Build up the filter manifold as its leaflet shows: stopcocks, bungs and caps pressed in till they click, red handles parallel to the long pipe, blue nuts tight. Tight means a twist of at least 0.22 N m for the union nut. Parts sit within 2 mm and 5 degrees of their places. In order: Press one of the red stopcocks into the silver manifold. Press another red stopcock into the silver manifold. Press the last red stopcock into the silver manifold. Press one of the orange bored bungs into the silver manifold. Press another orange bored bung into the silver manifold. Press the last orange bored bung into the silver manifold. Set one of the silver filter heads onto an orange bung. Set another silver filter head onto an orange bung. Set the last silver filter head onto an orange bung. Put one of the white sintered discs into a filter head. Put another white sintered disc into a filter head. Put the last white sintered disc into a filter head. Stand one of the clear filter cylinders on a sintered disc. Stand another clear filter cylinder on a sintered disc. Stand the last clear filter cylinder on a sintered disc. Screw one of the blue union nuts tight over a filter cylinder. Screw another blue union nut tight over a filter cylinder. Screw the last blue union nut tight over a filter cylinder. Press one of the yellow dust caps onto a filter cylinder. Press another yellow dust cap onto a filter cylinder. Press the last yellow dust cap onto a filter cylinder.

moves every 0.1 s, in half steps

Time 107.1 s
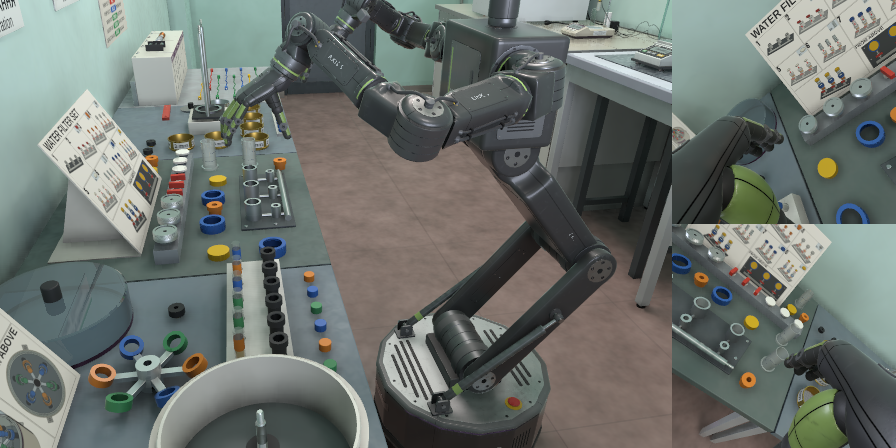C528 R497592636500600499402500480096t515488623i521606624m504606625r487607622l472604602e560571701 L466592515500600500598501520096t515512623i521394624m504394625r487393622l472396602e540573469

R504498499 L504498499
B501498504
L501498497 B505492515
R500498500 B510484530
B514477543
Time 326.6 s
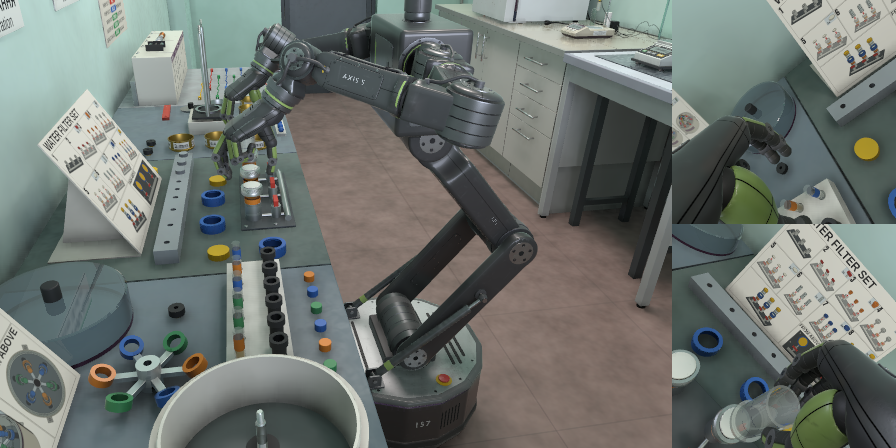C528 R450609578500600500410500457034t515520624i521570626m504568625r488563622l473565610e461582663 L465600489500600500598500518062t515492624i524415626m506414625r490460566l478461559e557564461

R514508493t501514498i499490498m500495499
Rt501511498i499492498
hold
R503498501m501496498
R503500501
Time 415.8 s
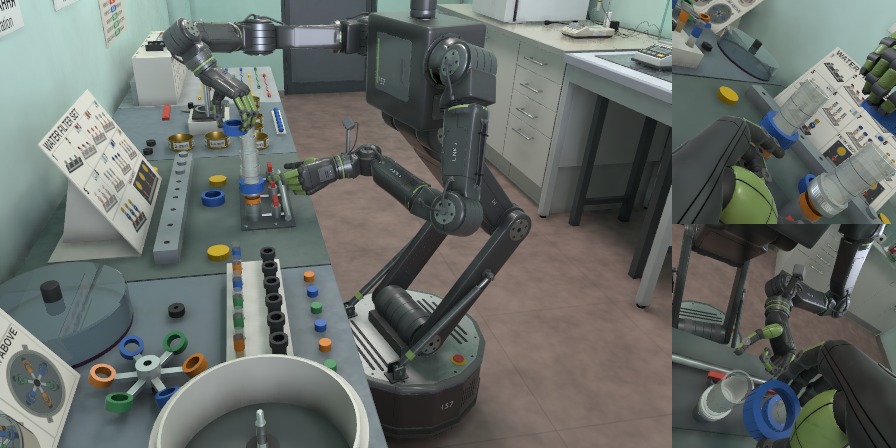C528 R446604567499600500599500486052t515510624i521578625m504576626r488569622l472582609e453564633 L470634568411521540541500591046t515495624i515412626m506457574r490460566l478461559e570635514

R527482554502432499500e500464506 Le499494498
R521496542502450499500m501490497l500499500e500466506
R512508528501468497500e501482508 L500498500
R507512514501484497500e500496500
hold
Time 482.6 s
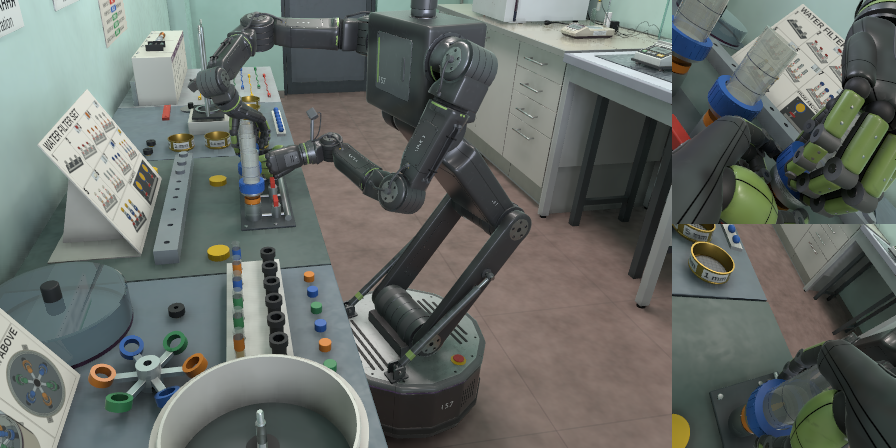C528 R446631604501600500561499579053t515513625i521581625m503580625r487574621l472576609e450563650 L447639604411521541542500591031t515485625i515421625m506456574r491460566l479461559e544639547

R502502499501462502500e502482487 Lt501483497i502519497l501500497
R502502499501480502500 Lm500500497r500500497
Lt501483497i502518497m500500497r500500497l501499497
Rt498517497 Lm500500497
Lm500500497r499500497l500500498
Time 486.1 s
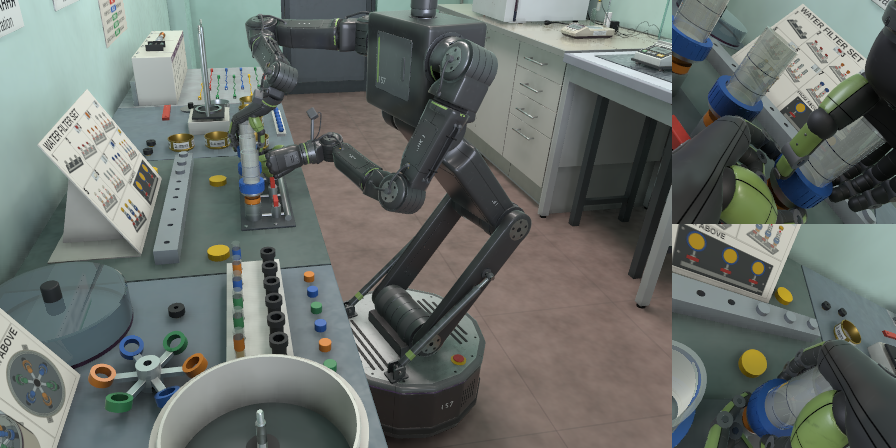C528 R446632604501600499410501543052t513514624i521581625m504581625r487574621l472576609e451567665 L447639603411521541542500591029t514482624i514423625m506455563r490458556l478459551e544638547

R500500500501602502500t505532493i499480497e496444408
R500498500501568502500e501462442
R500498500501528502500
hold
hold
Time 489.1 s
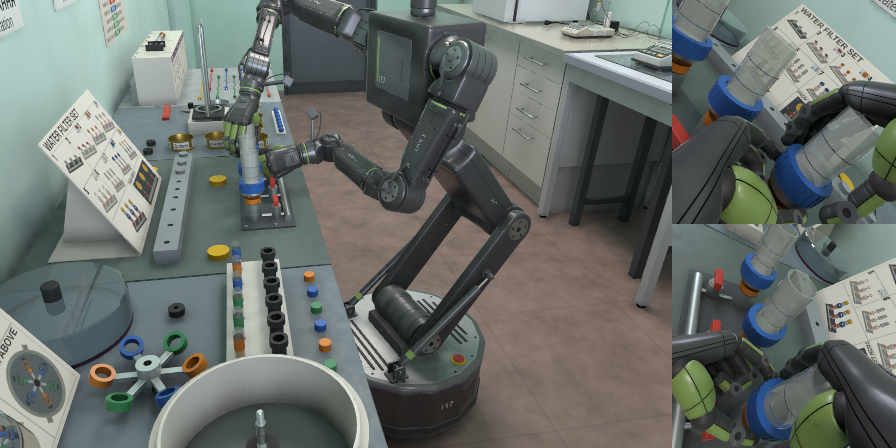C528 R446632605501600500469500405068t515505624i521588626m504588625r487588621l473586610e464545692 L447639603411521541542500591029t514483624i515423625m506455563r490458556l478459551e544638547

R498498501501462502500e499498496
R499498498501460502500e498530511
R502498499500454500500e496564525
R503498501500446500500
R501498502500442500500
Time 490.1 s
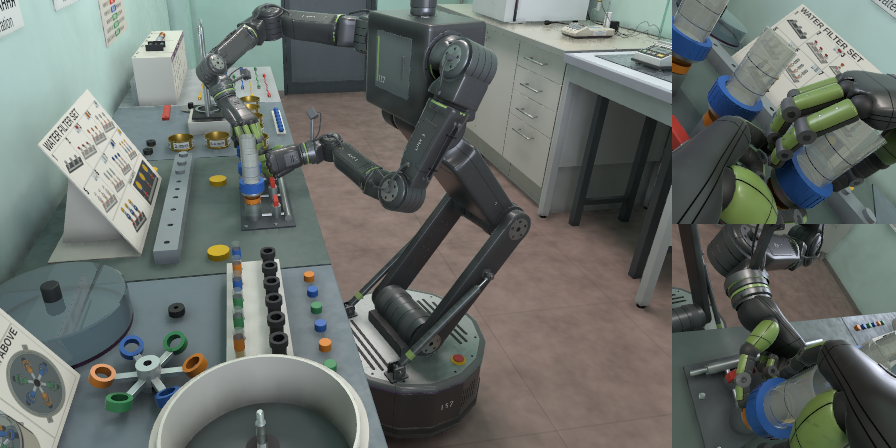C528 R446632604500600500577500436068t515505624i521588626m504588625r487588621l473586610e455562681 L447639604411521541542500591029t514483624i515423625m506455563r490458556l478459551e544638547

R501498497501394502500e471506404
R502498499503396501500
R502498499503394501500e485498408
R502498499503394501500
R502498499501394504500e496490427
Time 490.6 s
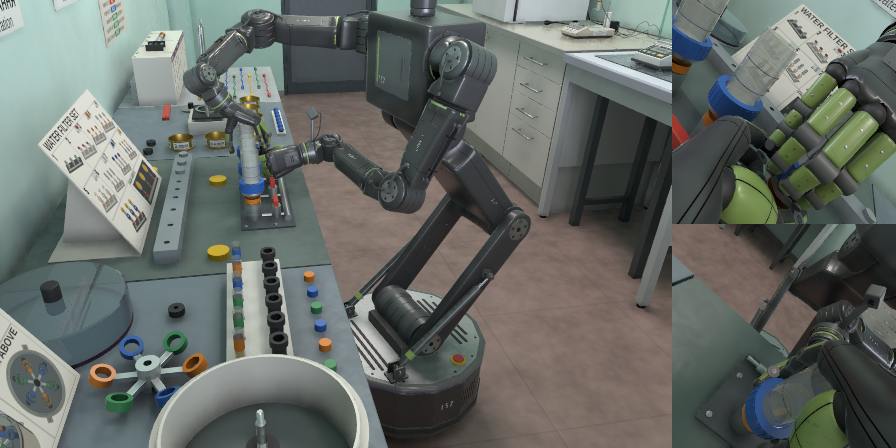C528 R446632604501600499595499531068t515505624i521588626m504588625r487588621l473586610e450563658 L447639603411521541542500591029t515483624i515423625m506455563r490458556l478459551e544639547

R502498499501394504500
R500496500503394503500e503480454
R500496500503408503500
R502498499501448502500
R502498499501484502500
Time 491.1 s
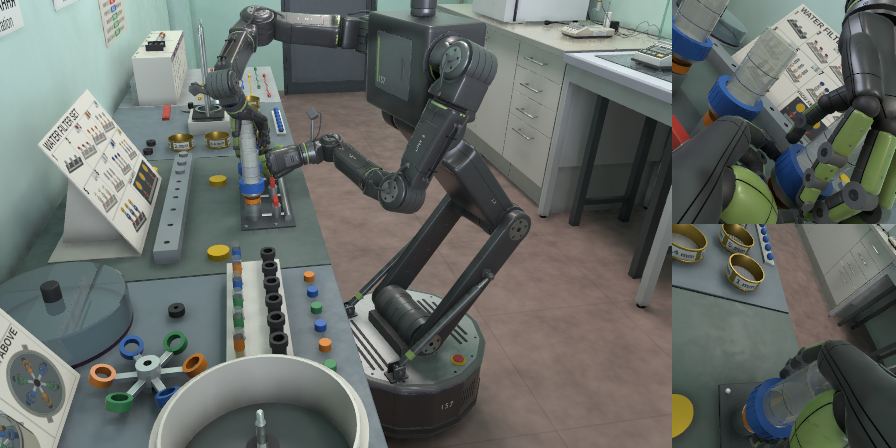C528 R446632604501600500541500591068t515505624i521588626m504588625r487588621l473586610e451559648 L447639603411521541542500591029t515483624i515423625m506455563r490458556l478459551e544639547

hold
hold
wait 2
R500498500
hold
Lt501485498i502519497r499499499
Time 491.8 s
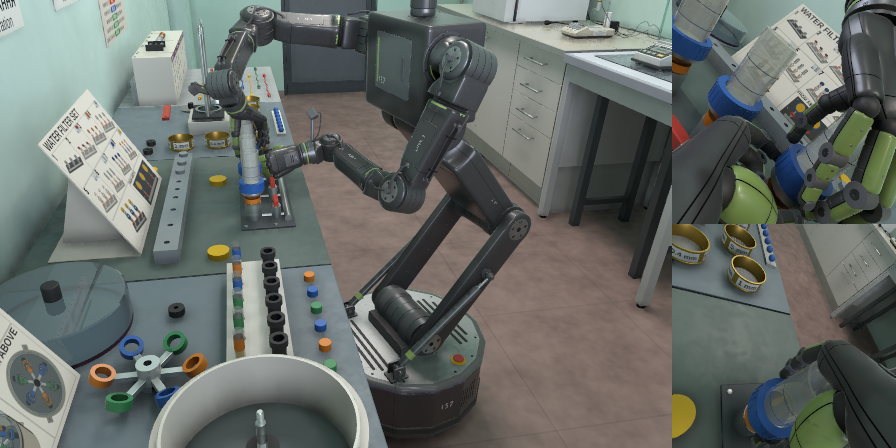C528 R445632604500600500541500591068t515505624i521588626m504588625r487588621l473586610e451559647 L447639603411521541542500591029t515483624i515423625m506455563r490458556l478459551e544639547

hold
hold
Rt500506500i500496500m500495500r500495500l500500499
R503498501l500500499
Rt500506500i500496500m500495500r500495500l499500499
Rt500505500i500496500m500495500r500495500l499502499
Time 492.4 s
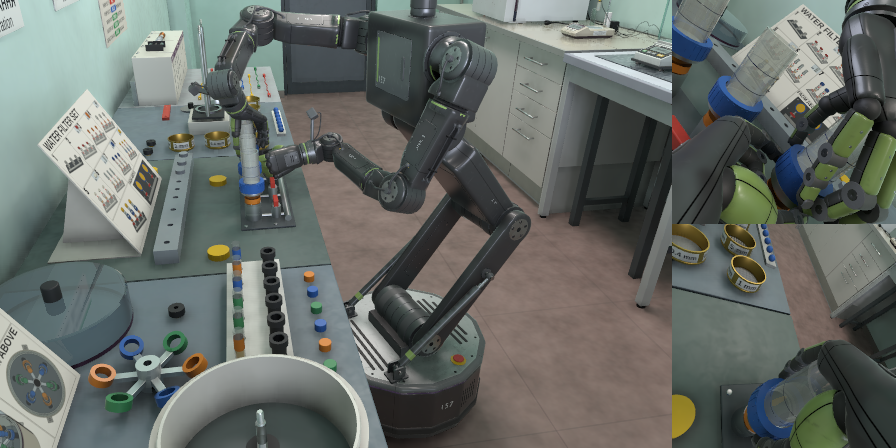C528 R446632604500600500541500591059t515510624i521585626m504584625r487584621l474583611e451559648 L447639603411521541542500591029t514483624i515424625m506455563r489457556l478459551e544639547

Rt500505500i500496500m500495500r500495500l499503498
Ri500501500m499500500r500495500
Rt500508500i500496500m500498500r500498500l499508498
Rt501521497i500489499m500494499l499507498
Rt502532493i500482498m500490498
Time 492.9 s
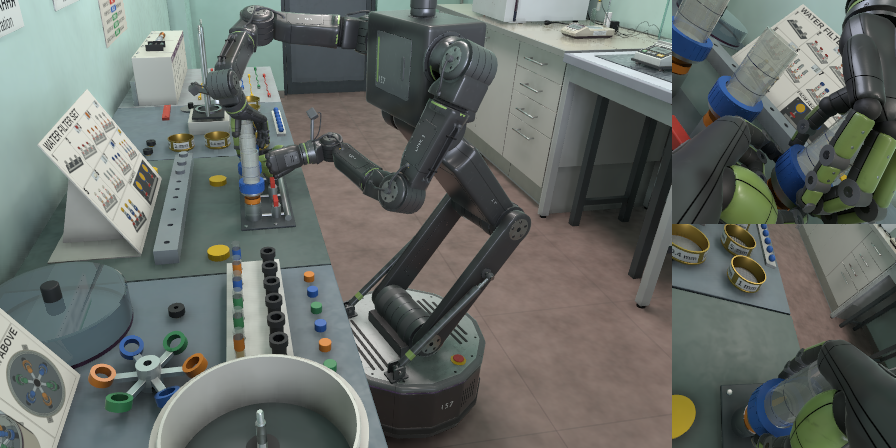C528 R446632604500600500541500591054t515514624i521583626m504583626r487578621l473588610e451559648 L447639603411521541542500591029t514483624i514424625m506455563r489457556l478459551e544639547

Rm500490498l500501500
Rt502532492i499480497m500487497r500498500l500499500
hold
hold
Rl500499500
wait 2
R503498501500514500500
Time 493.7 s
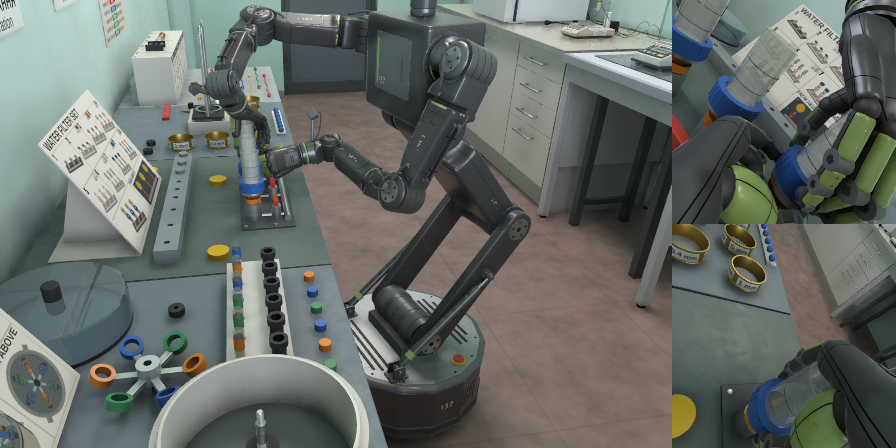C528 R445632604500600500541500591052t515516624i521583625m503582625r487576621l473587609e451559648 L447639603411521541542500591029t514483624i514424625m506455563r489457556l478459551e544639547

R503500501500554500500e499504511
R503500501500590500500
R501498502500602500500
R501500502497604499500e500510555
R500500500498604501500
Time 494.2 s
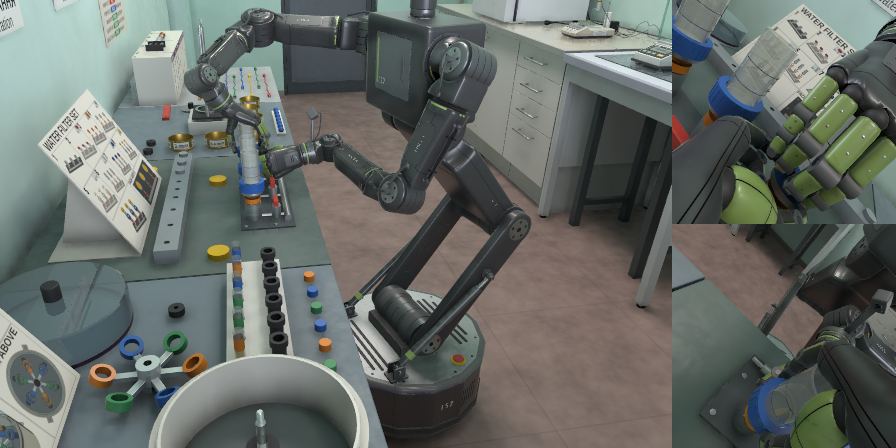C528 R445632604500600500596500527052t515516624i521583625m503583625r487576621l473587609e450562656 L447639603411521541542500591029t514483624i514423625m506455563r489457556l478459551e544639547

R500500500498604501500
R500500500498606501500e512504585
R500500500498606501500
R500500500498606501500e528490594
R500500500499604503500
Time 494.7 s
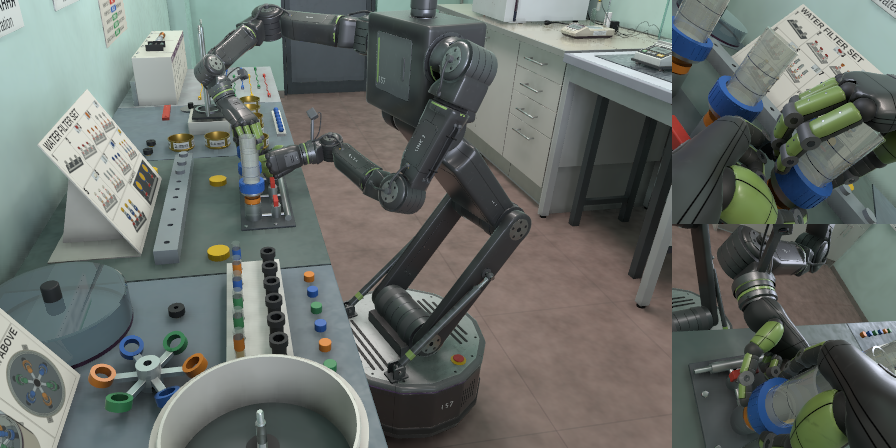C528 R446632605501600500574500432052t516516624i521583625m504582625r487576622l473587609e455562680 L447639603411521541542500591029t515483624i514423625m506455563r489457556l478459551e544639547

R500500500499604503500
R500500500499598503500e535474566
R499500498499580503500
R499500498499564503500
R499500498501556502500t500532491m501488497l500499500
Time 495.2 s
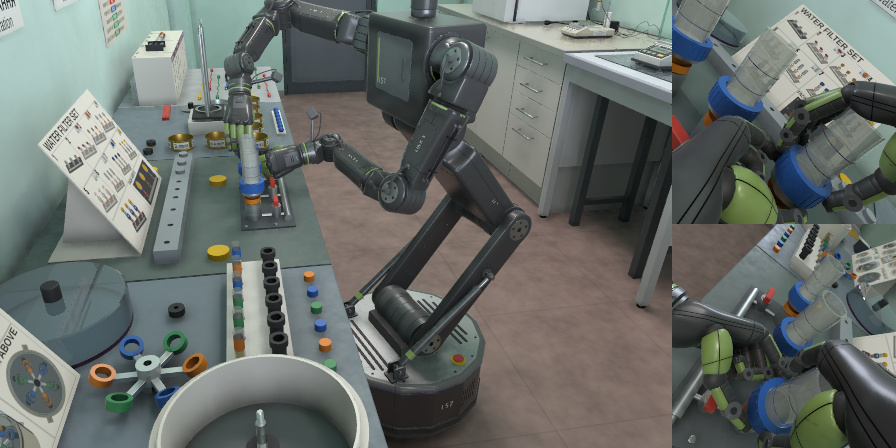C528 R446632605501600500504500400052t516516624i521583625m504582625r487576622l473586609e463556695 L447639603411521541542500591029t515483624i514423625m506455563r489457556l478459551e544639547

R499502498501554502500
R499502498501552502500e505484502
R499500498501550502500e504512511
R499502498501548502500e503532514
R497502499501552502500e500544513
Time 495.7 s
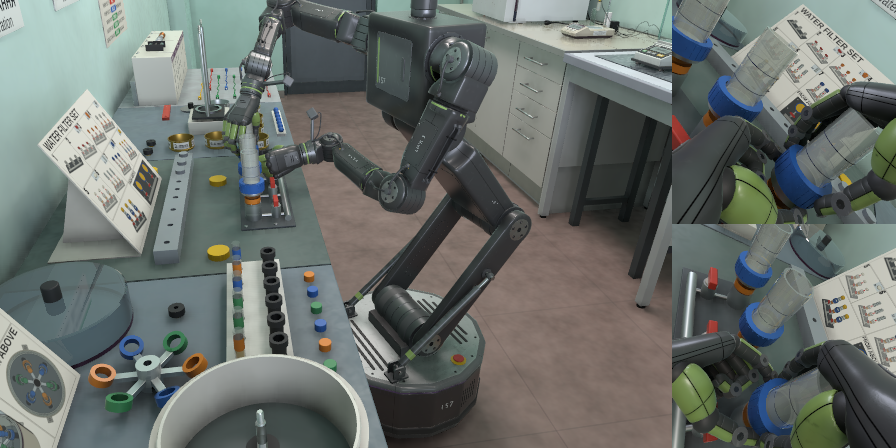C528 R446632605502600500457501410052t514515624i521582625m504582625r487576621l473585609e464555697 L447639603411521541542500591029t515483624i514423626m506455563r489457556l478459551e544639547

R498502501501566504500e494554502
R498502501501580504500
R496500499501592504500
R496500499501600502500
R497500499501604502500
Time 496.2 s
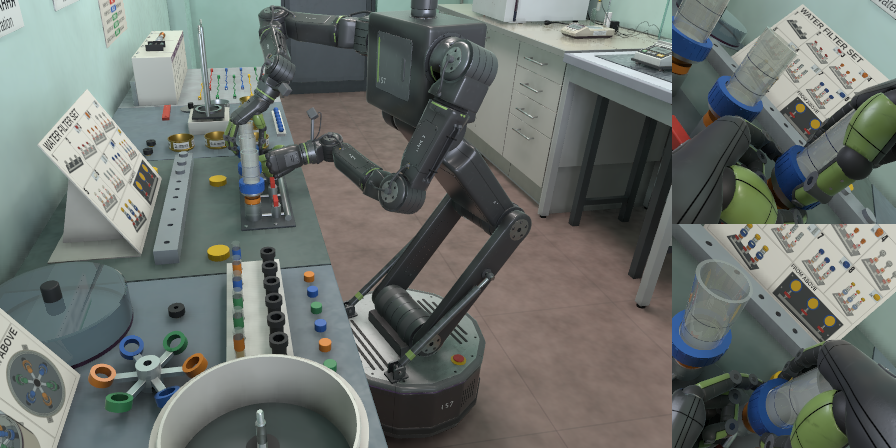C528 R447632604502600499404501471052t514515624i521582625m504582625r487576621l473585609e459564689 L447638603411521541542500591029t514483624i515423626m506455563r489457556l478459551e544639547

R497500499503606503500e458514390
R496500499503606503500
R497500499503606503500e474506395
R500500500503606501500e484472398 Lt503484498i502519496e498500501
R498500501504604501500t505533492i499482497m501488498l500499500e493448405
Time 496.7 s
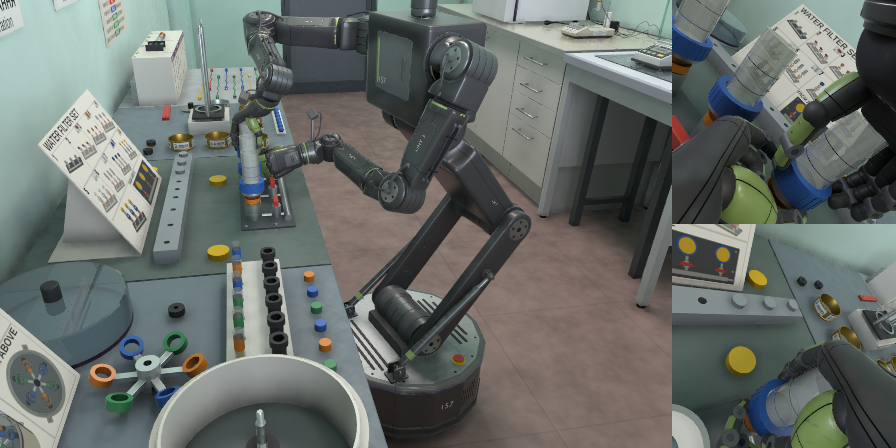C528 R446633604501600498424502565052t513515624i521581625m504582625r487576621l473585609e451564662 L447639603411521541542500591029t514483624i515423625m506455563r489457556l478459551e544639547

R501498502504574501500e499460435
R501498502503532503500
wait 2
Rt504530493i499484498m500489498l500499500
Rt502514498i499493499m500495499
Rt500499500i500501500m500501500l500501500
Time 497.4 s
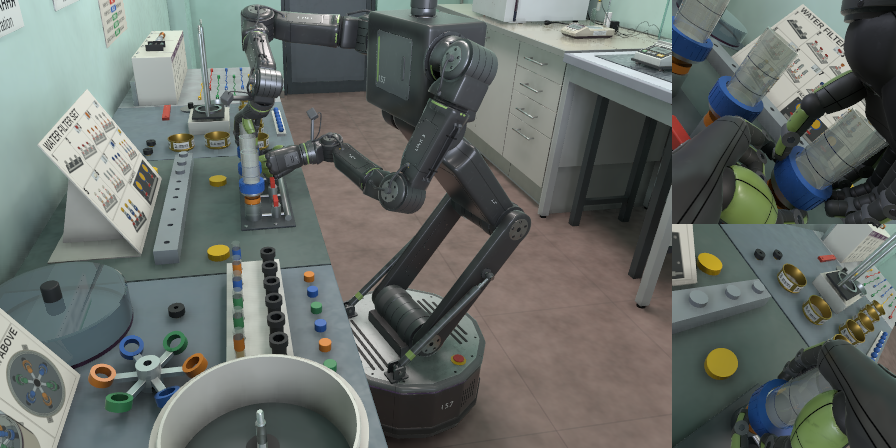C528 R446633604500600500442500581052t514514624i521582625m504582626r487576622l473584609e450559653 L447639603411521541542500591029t514484625i515424625m506455563r489457556l478459551e544638547

Rt500497500i500503500m500503500r500503500
Rt500496500i500505500m500505500r500505500l500505500
Rt501491500i500509500m500508500r500512500l500505499
Rt501491500i500504500m500504500l501502500
Rt501495500i500501500m500501500l500501500
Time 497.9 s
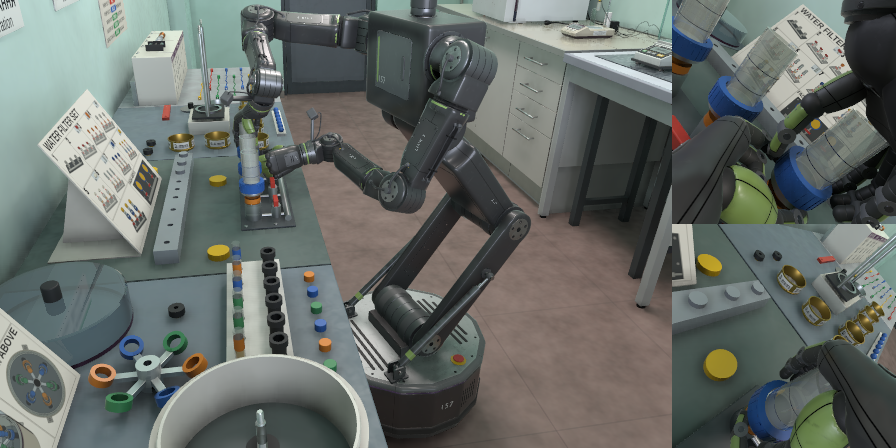C528 R446633604500600500442500581070t514505624i521590625m504589626r487586622l473588610e450559653 L447639603411521541542500591029t514484625i515424625m506455563r489457556l478459551e544638547

Rt501500500i500498500
Re501490497
R502498499500498500500t500502500
R502498499500468500500e504472505
R502498499500426500500
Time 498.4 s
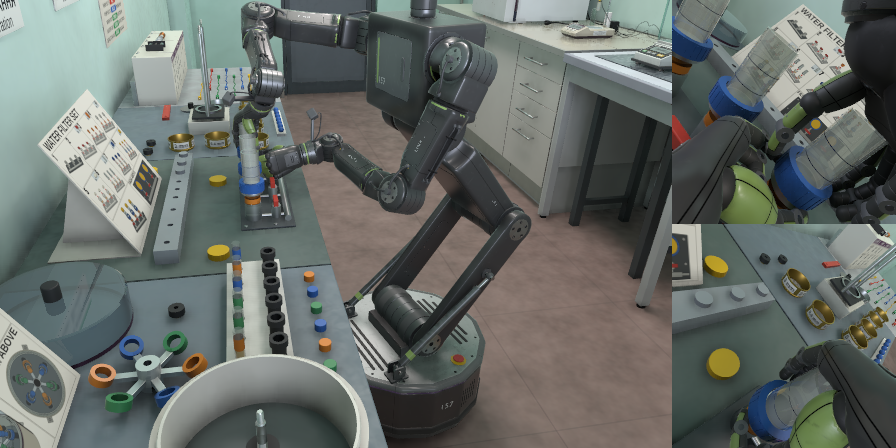C528 R446633604500600500434500575068t515505624i521588625m504588626r487588621l472589609e451556653 L447639603411521541542500591029t515484625i514424625m506455563r489457556l478459551e544639547

R503498503500402500500
R501498504500396500500
R501498502500394500500
R503498501500396500500
R503498501500396500500
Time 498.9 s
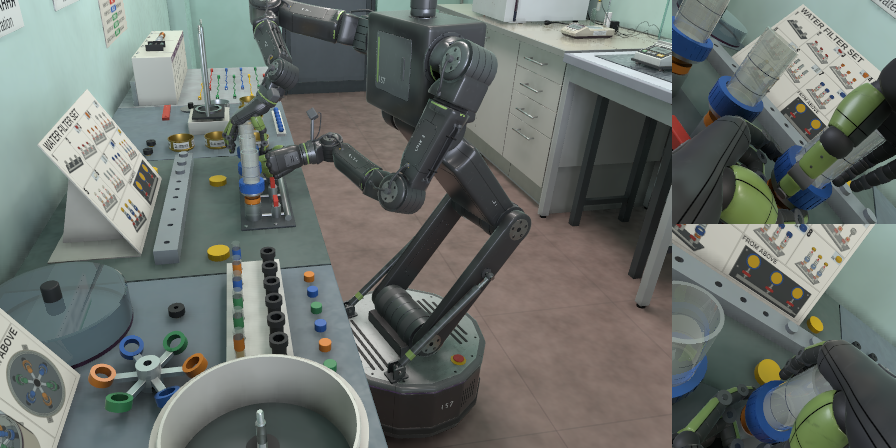C528 R446633604500600501401501487068t515505624i521588625m504588626r487588621l472589609e455553676 L447639603411521541542500591029t515483625i514424625m506455563r489457556l478459551e544639547

R501498502500396500500
R501498502498402501500e540494579
R502500499500412500500
R502500499499422498500
R500498500497440499500e511466502
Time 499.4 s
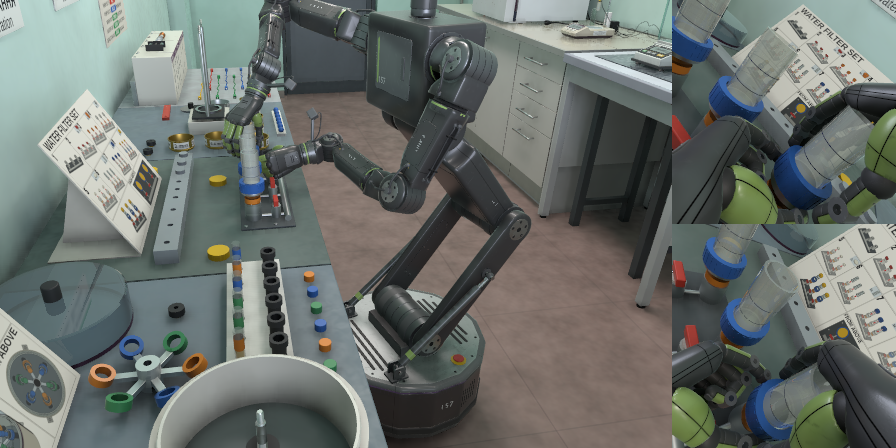C528 R446633604500600501442501418068t515505624i521588625m504588626r487588621l472589609e463550693 L447639603411521541542500591029t515483625i514424625m506455563r489457556l478459551e544639547

R500498500498454501500
R500498500501460502500e499466479
R498498501501462502500e499488490
R498500501500462500500e497526510
R502500499500454500500e495560523
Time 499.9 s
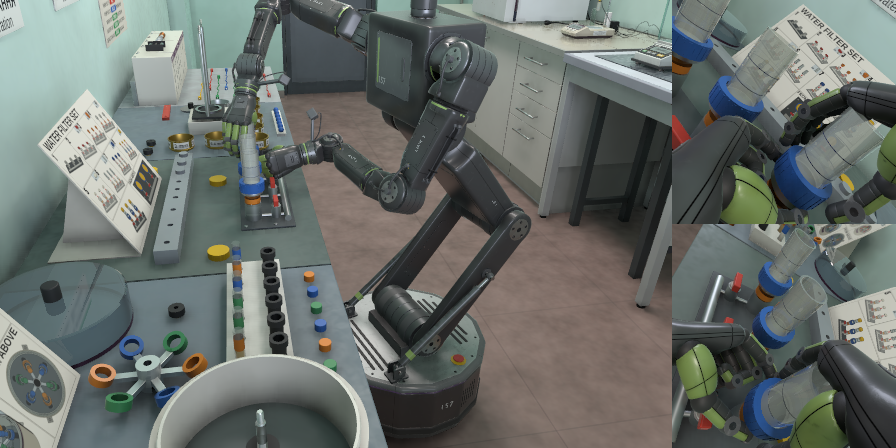C528 R445632605500600500481500402068t515505624i521588625m504588626r487588621l472589609e463546692 L447639603411521541542500591029t515483625i514424625m506455563r489457556l478459551e544639547

R503498501502446499500e494570519
R503498501500442500500
R502498499500438500500
R502500499501422502500
R502500499501406502500e467526440
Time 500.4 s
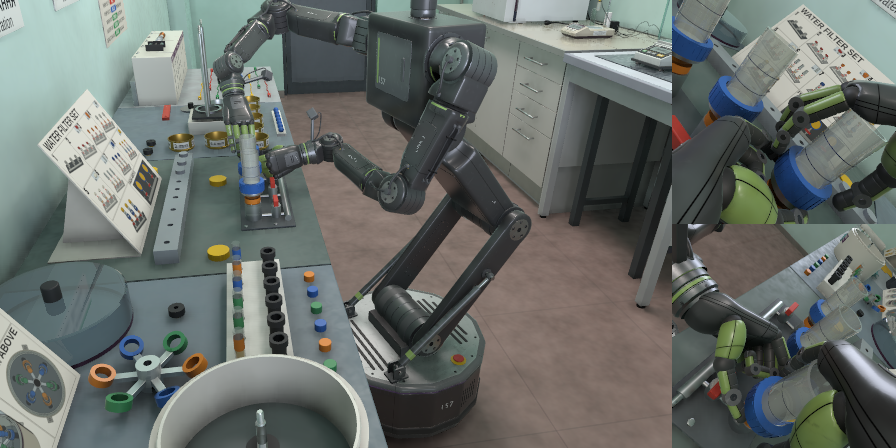C528 R445632605500600500543500410068t515505624i521588625m504588626r487588621l472589609e460560690 L447639603411521541542500591029t515483625i514424625m506455563r489457556l478459551e544639547

R502500499500396500500
R502500499500394500500e465512411
R501500497501396502500
R501498497501394502500e478500406
R502498499503394501500
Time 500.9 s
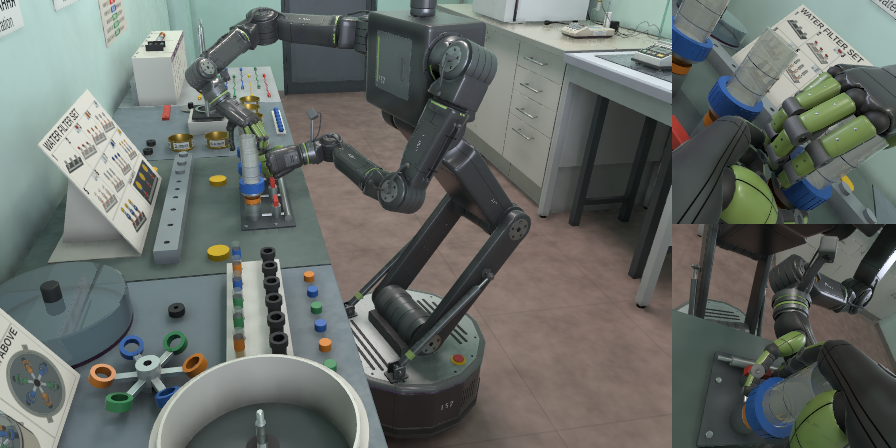C528 R446632604501600499599499487068t515505624i521588625m504588626r487588621l472589609e452563667 L447639603411521541542500591029t515484625i515424625m506455563r489457556l478459551e544639547

R502498499503394503500e490496417
R502498499501394504500 Le499498503
R499498498501394502500e501488441
R502498499503394501500
R501496497501402504500e503478461
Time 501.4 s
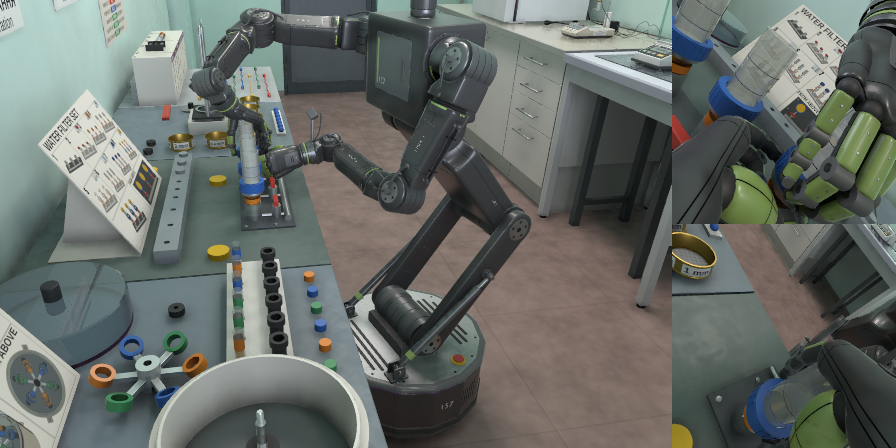C528 R446632604501600500564500577068t515505624i521588625m504588626r487588621l472589609e450561650 L447639603411521541542500591029t515484625i515424625m506455563r489457556l478459551e544639547

R502498499501440502500
R500496500501478502500
hold
hold
Rt500506500i500495500m500495500r500495500l500497500
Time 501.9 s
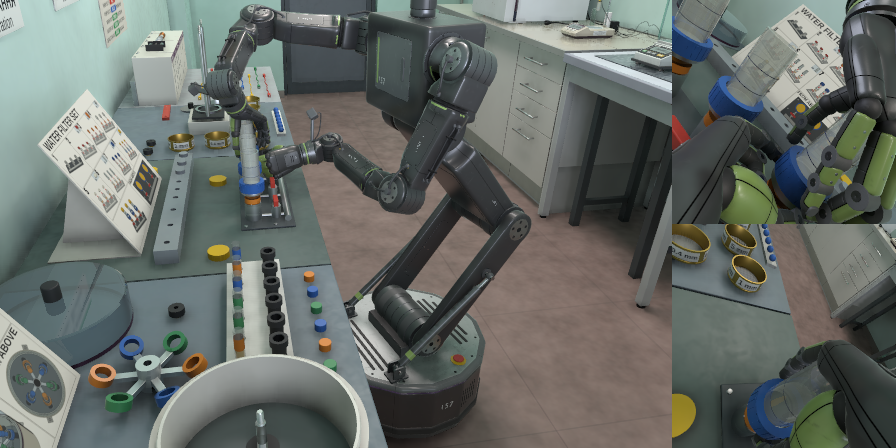C528 R445632604500600500541500591068t515505624i521588625m504588626r487588621l472589609e451559647 L447639603411521541542500591029t515484625i515424625m506455563r489457556l478459551e544639547

Rl500497500 Lt501483497
Rt500506500i500495500m500495500r500495500l500498500
Rt500505500i500499500m500495500r500495500l499501499
Rt500504500i500501500m500495500r500495500l499503498
Rt500504500i500501500m500500499r500495500
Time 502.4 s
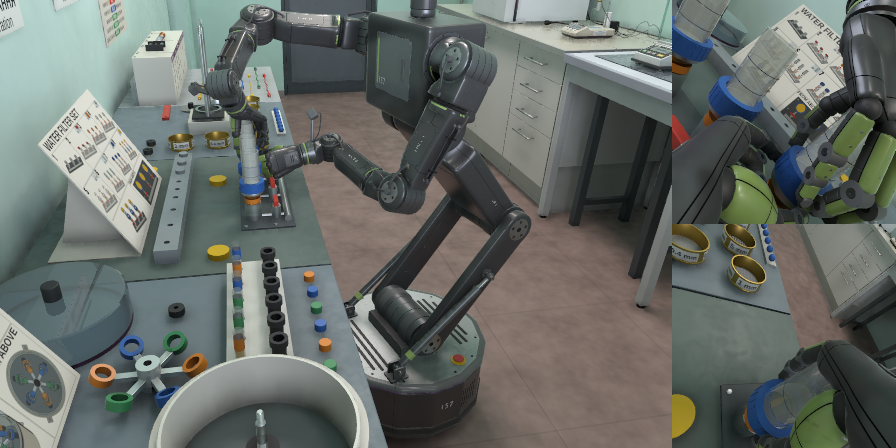C528 R446632604500600500541500591056t515513624i521585625m504583626r487580622l473582611e451559647 L447639603411521541542500591029t515483625i514424625m506455563r489457556l478459551e544639547

Rt501506500i500496500m500498499l499498498
Rt501518498i500489500m500494499r500499500
Rt502529494i499483498m500490498
Rt503531492i499482498m500489498
Rt503532492i499481497m500487498r500498500l500498500
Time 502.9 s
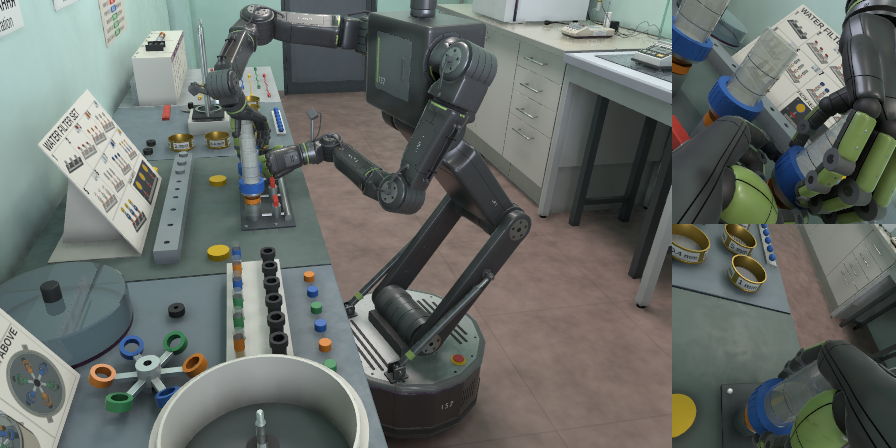C528 R445632604500600500541500591052t515516624i521583626m504583625r487578622l472580609e451559647 L447639603411521541542500591029t515483625i514424625m506455563r489457556l478459551e544639547

Ri499480497
hold
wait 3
R503498501500508500500
R503498501500546500500
R503498501500584500500e497514522
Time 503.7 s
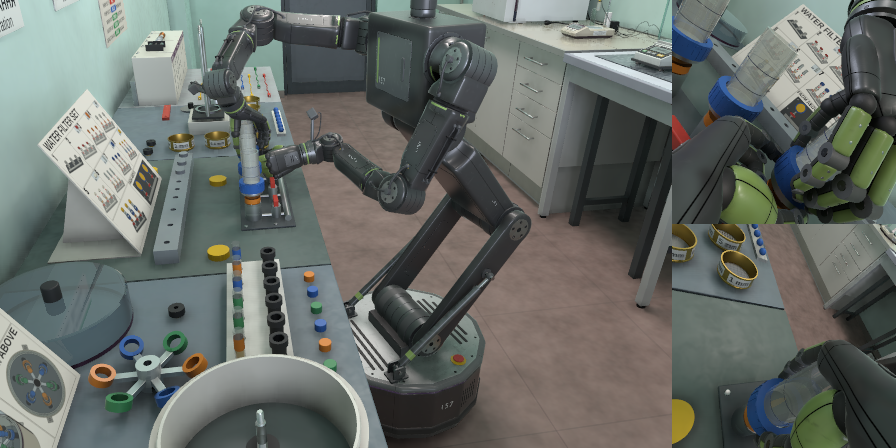C528 R446632604500600500547500588052t515516624i521583625m504582626r488576622l472578609e451560649 L447639603411521541542500591029t515483625i514424625m506455563r489457556l478459551e544639547

R501498502500600500500
R501498502498604501500e499510553
R503498501498606501500
R501498502498604501500e507504576
R500498500498606501500
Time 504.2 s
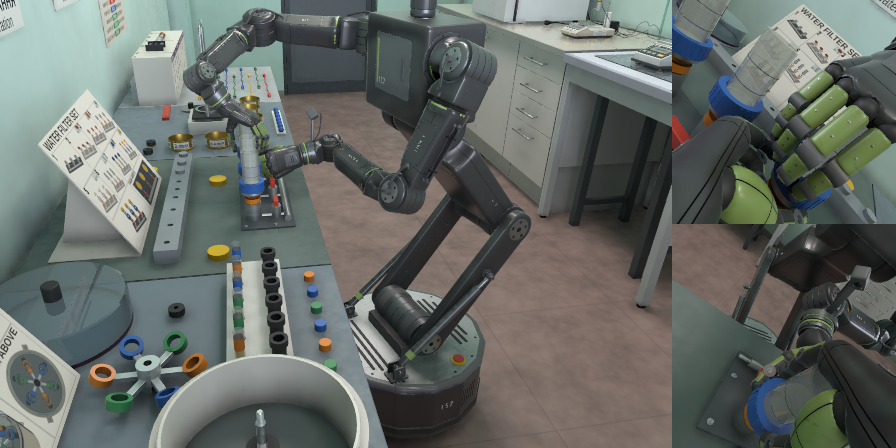C528 R445632604500600500599500511052t515516624i521583625m504582626r488576622l472578609e451562664 L447639603411521541542500591029t514483625i514424625m506455563r489457556l478459551e544639547

R500498500498606501500e517500587
R500500500498606501500
R502500499498606501500e530492587
R502500499498604501500
R500500500499600503500e537474570
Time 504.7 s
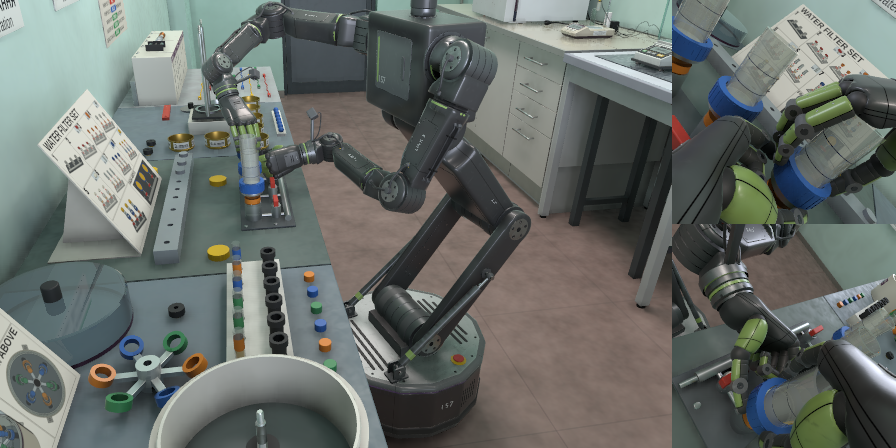C528 R446632605500600500554500416052t516516624i521583625m504582626r488576622l472578609e458561688 L447639603411521541542500591029t515483625i514423625m506455563r489457556l478459551e544638547

R502500499499584503500t501532491
R501500497500568500500
R499500498500558500500
R499500498501556502500
R501500497501552502500e506478504
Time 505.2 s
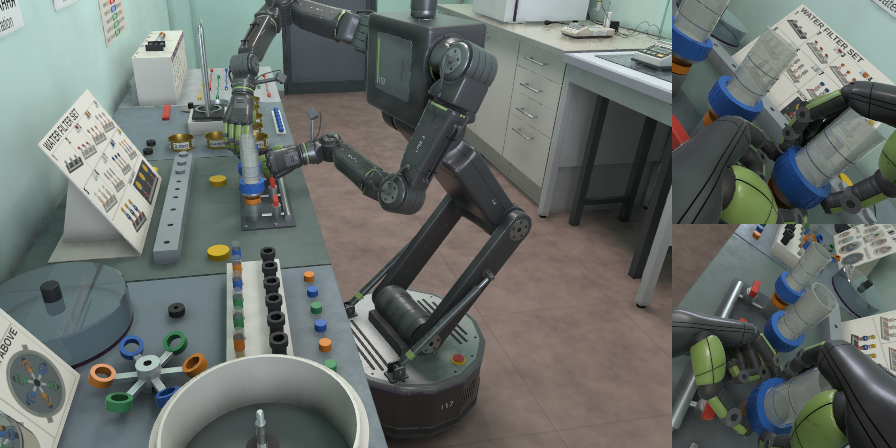C528 R446632605500600500490500400052t516516624i521583625m504582626r488576622l472578609e464552695 L447639603411521541542500591029t515483624i514423625m506455563r489457556l478459551e544639547

R501500497500548500500e504506511
R499500498500548500500e503530514
R499500498501552502500e501540515
R500500500501564502500e496554501 Lt500484497i503519496
R497500499501578502500
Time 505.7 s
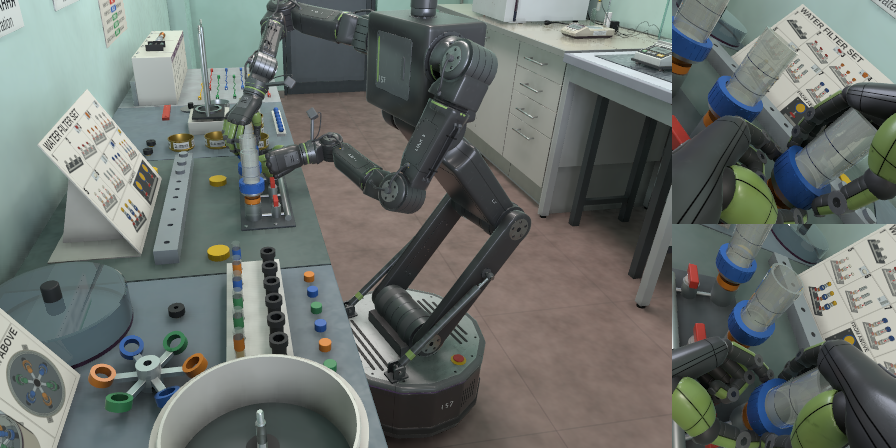C528 R447632605501600500449501414052t514516624i521582625m504582626r488576622l472578609e464560698 L447639603411521541542500591029t514483624i514423625m506455563r489457556l478459551e544639547

R497500499501590502500
R497500499501600502500
R496500499501606502500
R495500498503608501500e457514392
R497500499503608501500
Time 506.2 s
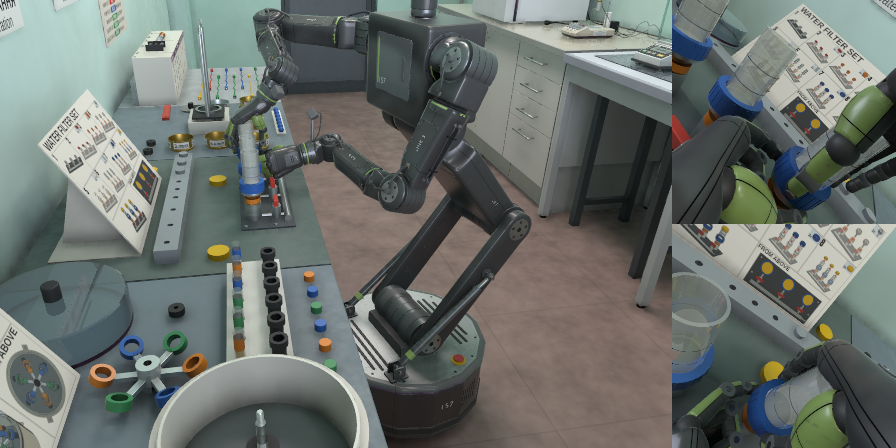C528 R446632604502600499400502497052t513515624i521582625m504581626r488576622l472578609e454565679 L447639603411521541542500591029t514483624i515423625m506455563r489457556l478459551e544639547

R497500499503606503500e473512397
R498500501504606501500e484480398 Le498500501
R500500500504606501500e492452401 Lt502484497
R500498500503584501500e499454424
R501498502503540501500t507533492i500482498
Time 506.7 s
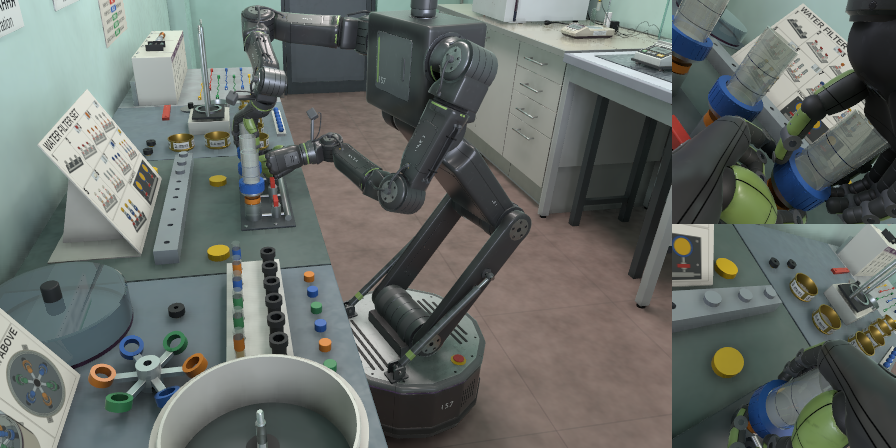C528 R446633604500600499438501578052t511515624i521582625m504582626r488576622l472578609e451559655 L447639603412521542543500590029t514483624i516424625m506455563r489457556l478459551e544639547

hold
hold
Lt503484498
Rt504517498i499491499m500494499
Rt499500500i499500500m500499500
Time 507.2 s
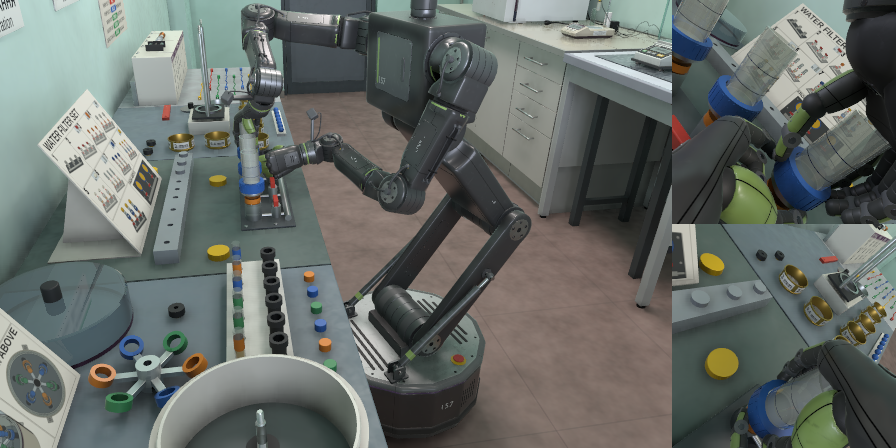C528 R446632604501600500441501581053t511514624i522582626m504582626r488576622l472578609e451559654 L447639603412521542543500590029t514483624i516424625m506455563r489457556l478459551e544639547

Rt500498500i500502500m500502500r500502500l500502500
R503498501501502502500t500497500i500504500m500504500r500505500l500505500
Rt502490500i500509500m500509500r500512500l500511500 Lt504483497
R502500499t504490500i500507500m500506500l501508500
Rt503494500i500502500m500502499l501504500
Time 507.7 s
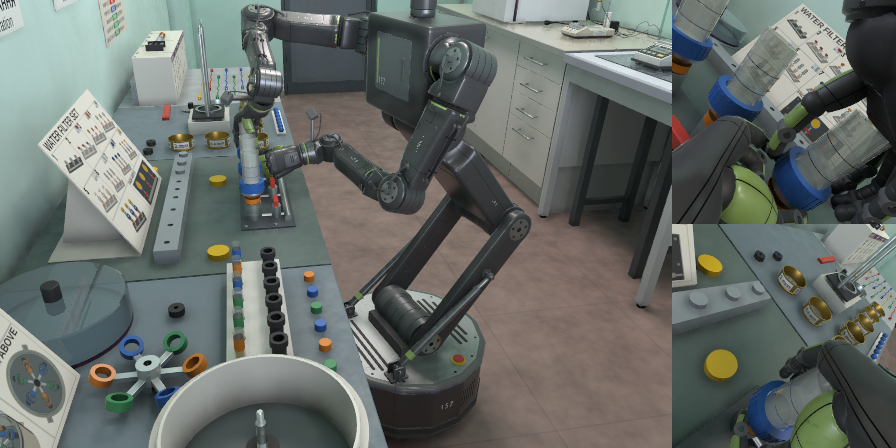C528 R446633604500600500442500581071t513504624i521590626m504590626r487587622l473588609e451559653 L447639603411521541542500591029t514483624i516424625m506455563r489457556l478459551e544639547

Rt502500500m500498499l500502499
hold
Rt501502500e501490496
R502498499500476500500e503468503
R502498499500436500500
